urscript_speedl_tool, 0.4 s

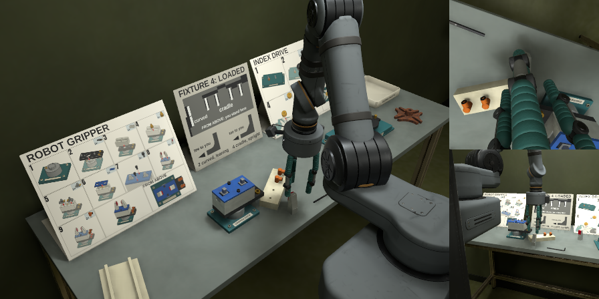R 195 784 886, 0 100 1, 21 1 -98, 55. Base. Camera 884, -1 59 80, 100 1 0

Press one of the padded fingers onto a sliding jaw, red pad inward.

speedl(in_tool([-0.007, -0.004, 0.046, -0.02, 0.00, -0.70]), a=5)
rq_move(166)
set_base([0.000, 0.000, 0.000])
